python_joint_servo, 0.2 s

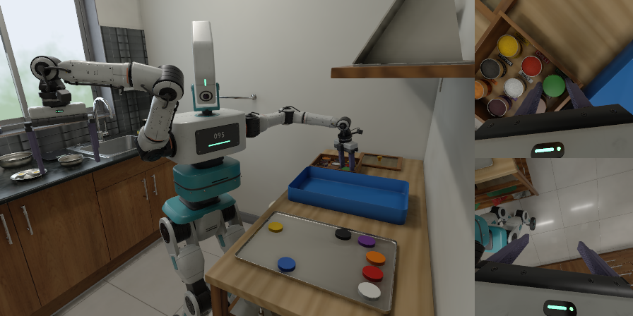R joints 136 -4 65 107 38 97 64, 138 -507 359, 0 0 -100, 0 -100 0, 128. L joints 90 105 -96 80 -97 78 -131, 272 730 53, 6 17 -98, 95 -31 1, 61. Torso joints 332. Base. Camera 1034 -586 614, -76 57 -32, 61 79 -3
right.servo_j([2.374, -0.074, 1.136, 1.859, 0.658, 1.693, 1.109])
right.gripper.move(0.128)
left.servo_j([1.579, 1.824, -1.668, 1.403, -1.690, 1.357, -2.283])
left.gripper.move(0.061)
torso.move(0.332)
base.move(0.000, 0.000, 0.000)

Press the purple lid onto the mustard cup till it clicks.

right.servo_j([2.373, -0.073, 1.138, 1.860, 0.660, 1.691, 1.109])
left.servo_j([1.669, 1.827, -1.623, 1.416, -1.733, 1.484, -2.289])
